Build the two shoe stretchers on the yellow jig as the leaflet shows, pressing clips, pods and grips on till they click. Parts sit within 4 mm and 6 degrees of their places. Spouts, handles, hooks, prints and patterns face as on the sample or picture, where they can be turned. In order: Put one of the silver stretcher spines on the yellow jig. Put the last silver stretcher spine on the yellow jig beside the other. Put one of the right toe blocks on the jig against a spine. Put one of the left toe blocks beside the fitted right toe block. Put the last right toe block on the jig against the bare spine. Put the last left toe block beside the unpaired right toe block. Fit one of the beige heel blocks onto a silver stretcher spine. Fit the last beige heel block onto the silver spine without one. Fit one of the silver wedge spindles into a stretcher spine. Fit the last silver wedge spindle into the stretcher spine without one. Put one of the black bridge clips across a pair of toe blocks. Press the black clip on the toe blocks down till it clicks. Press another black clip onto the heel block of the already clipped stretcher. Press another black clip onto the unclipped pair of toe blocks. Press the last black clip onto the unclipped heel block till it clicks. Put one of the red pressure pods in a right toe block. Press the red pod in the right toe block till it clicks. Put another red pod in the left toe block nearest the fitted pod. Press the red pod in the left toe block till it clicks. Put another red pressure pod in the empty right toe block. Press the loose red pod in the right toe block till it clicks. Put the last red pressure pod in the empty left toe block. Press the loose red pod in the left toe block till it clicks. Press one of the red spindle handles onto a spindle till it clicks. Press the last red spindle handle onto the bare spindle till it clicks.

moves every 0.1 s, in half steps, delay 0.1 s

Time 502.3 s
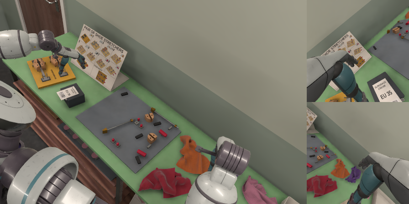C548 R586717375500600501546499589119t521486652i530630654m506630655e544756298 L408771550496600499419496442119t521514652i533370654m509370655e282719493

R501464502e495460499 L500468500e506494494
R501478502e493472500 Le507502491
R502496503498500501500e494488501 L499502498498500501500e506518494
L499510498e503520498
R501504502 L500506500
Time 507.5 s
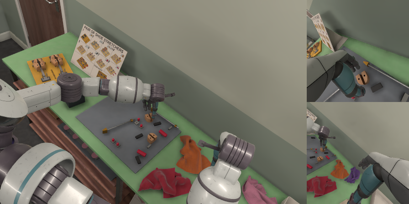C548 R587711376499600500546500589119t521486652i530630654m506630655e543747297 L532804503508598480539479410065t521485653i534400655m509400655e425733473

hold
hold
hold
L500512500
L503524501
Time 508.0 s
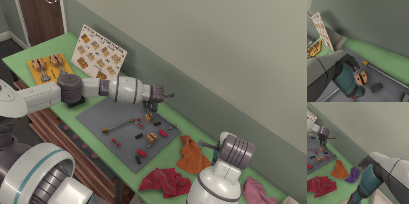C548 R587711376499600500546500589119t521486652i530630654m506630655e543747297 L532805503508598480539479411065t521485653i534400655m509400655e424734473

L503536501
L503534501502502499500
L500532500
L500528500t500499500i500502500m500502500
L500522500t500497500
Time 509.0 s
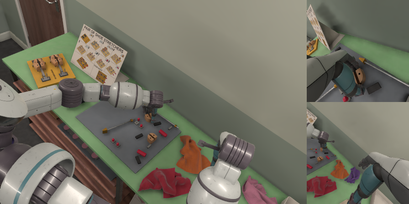C548 R586711376499600500546500589119t521486652i530630654m506630655e543747297 L533816503509598481538479410059t521481653i534403655m509402655e426739470

hold
Lt500495500i500505500m500505500
Lt500496500i500506500m500505500
Lt500496500i500506500m500505500
Lt500496500i500506500m500505500
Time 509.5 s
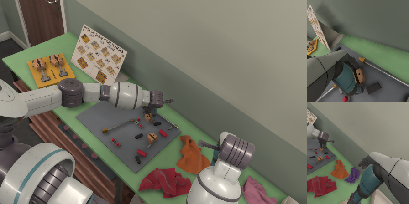C548 R587711376499600500546500589119t521486652i530630654m506630655e543747297 L533816503509598481539479410045t522475653i533410655m509410655e426739470

Lt500501500i500501500m500505500
Lt500492499i500504499m500503499
Lt501482497i499508498m500506498
Lt502474494i499512497m500509496
L500494500
L500488500t502476494i499514497m500512496
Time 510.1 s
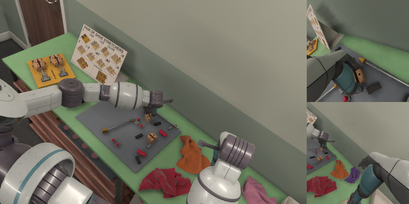C548 R586711376499600500546500589119t521486652i530630654m506630655e543747297 L533816503509598481539479410040t522473653i534413655m509413655e426739470

L500480500
L500472500
L500464500
L500460500
L500474500
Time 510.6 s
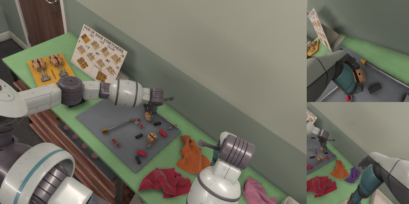C548 R587711376499600500546500589119t521486652i530630654m506630655e543747297 L533811503509598481538479410039t522472653i534413655m510413654e425736471

hold
hold
L500500500
hold
hold
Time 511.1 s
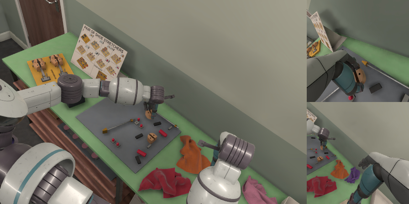C548 R587711376499600500546500589119t521486652i530630654m506630655e543747297 L533807503509598481538479410039t522472653i534413655m510413654e425734472

hold
L497500499
hold
L498500501
hold
hold
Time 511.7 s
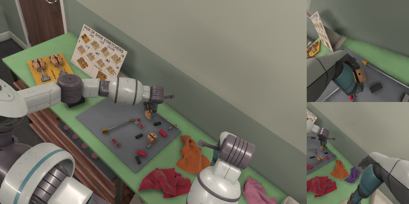C548 R586711376499600500546500589119t521486652i530630654m506630655e543747297 L532807503509598481538479410039t522472653i534413655m510413654e424734473

hold
L497488502
L490476506
L471472517
L449480528500498500500
L427484541e425506558
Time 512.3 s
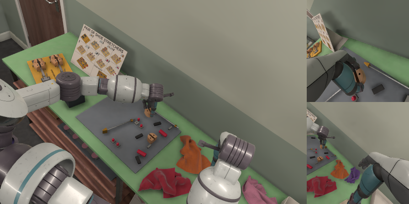C548 R587711375499600500546500589119t521486652i530630654m506630655e543747297 L530803505509598481539479410039t522472653i534413655m510413654e421733476

L412486547t503477495
L402488554498498501500
L396488557498496501500
L393490559
L393492559500498500500
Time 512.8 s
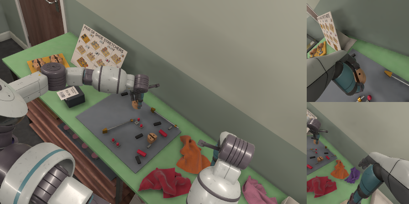C548 R586711376499600500546500589119t521486652i530630654m506630655e543747298 L508800517509598482541480411039t522473653i534413655m510413654e399733491

L393492559500498500500
L395492558e399500534
L393492559499496503500
L395494558
L395494558
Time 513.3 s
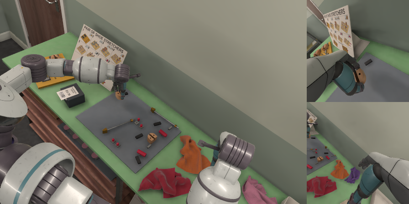C548 R586711376499600500546500589119t521486652i530630654m506630655e543747297 L484798530510598482542480411039t522473653i534413655m510413654e373732502

L395492558500498500500
L393492559500496500500
L393492559
L395494558500498500500
L395494558501498502500
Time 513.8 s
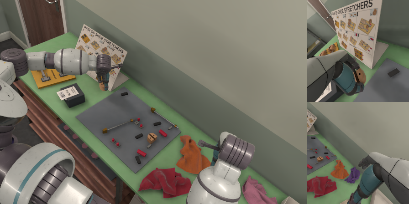C548 R586711376499600500546500589119t521486652i530630654m506630655e543747297 L454796547510598483545480413039t522473653i534413655m510413654e348730506

L395494558501496502500
L395494558
L393496559
L393496559500498500500
L393496559500496500500
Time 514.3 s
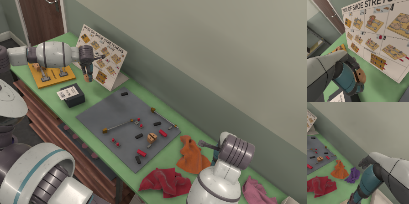C548 R587711376499600500546500589119t521486652i530630654m506630655e543747297 L427795561510598484546481414039t522473653i534413655m510413654e327727505

L395496558
L395498558503498501500
L395498558503498501500
L397500554
L405502552500496500500
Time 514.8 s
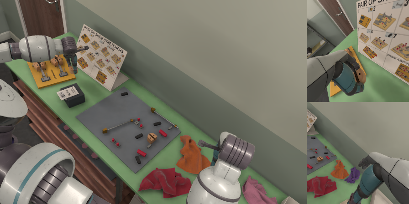C548 R587711376499600500546500589119t521486652i530630654m506630655e543747297 L400794576510598484548482414039t522473653i534413655m510413654e309725502

L419510543
L437516535
L461524521
L483526510
L497520502
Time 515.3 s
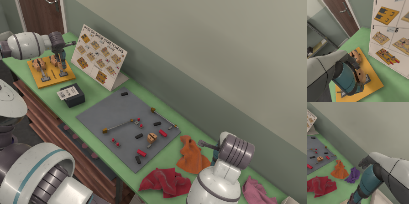C548 R586711376499600500546500589119t521486652i530630654m506630655e543747297 L382797587510598484550481415039t522473653i534413655m510413654e300725499

hold
hold
hold
hold
L499504498503502501500
L499506498503504501500
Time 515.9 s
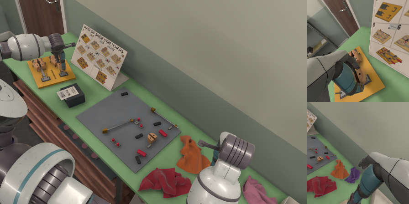C548 R586711376499600500546500589119t521486652i530630654m506630655e543747297 L381800587510598485550482415039t522473653i534413655m510413654e300726498

L499510498
L500508500
L500512500
L500512500
L500516500
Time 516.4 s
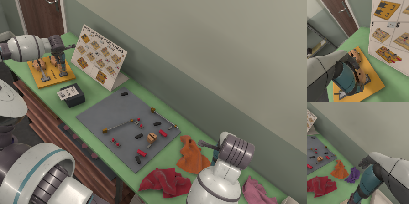C548 R586711376499600500546500589119t521486652i530630654m506630655e543747297 L381802587510598486548483414039t522473653i534413655m510413654e300727498

L500518500
L500522500
L500526500
L499528498
L499526498
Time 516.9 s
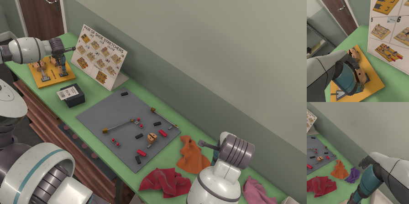C548 R586711376499600500546500589119t521486652i530630654m506630655e543747297 L381806587510598486548483414039t522473653i534413655m510413654e301729498

L500520500
L500516500
L500512500
L500508500
hold
